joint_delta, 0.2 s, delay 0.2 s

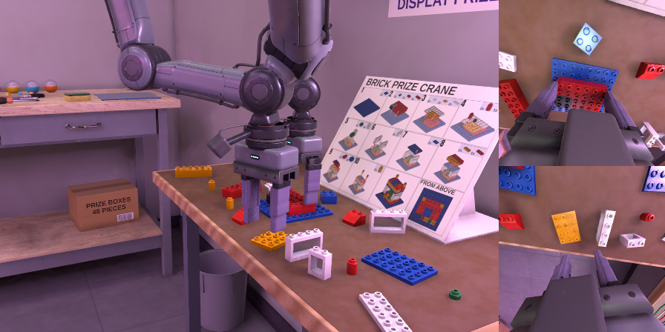R joints 55 43 -101 110 -63 -35 114, 300 -189 64, 0 0 -100, 60 -80 0, 46. L joints 7 -6 -34 80 21 -89 29, 416 18 39, -1 0 -100, 28 -96 0, 88. Torso joints 573. Base. Camera 148 -866 332, 18 95 -25, 98 -18 1

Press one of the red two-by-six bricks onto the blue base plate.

R501500501502497500503500 L502500496498502500502490 T498 B500500500
